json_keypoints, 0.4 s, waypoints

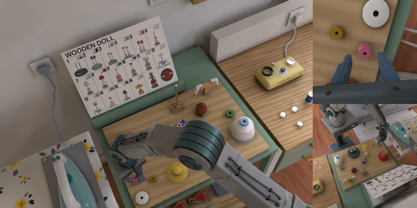R 553 235 72, -1 0 -100, -4 100 0, 45. Camera 71 355 1201, 50 -28 -82, -60 -79 -10
{"arm": {"points": [554.2, 235.2, 191.6, 554.6, 202.8, 71.6, 551.7, 267.6, 71.6]}}

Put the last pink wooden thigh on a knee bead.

{"arm": {"points": [555.7, 234.5, 154.1, 556.2, 202.1, 34.1, 553.3, 266.9, 34.2]}}
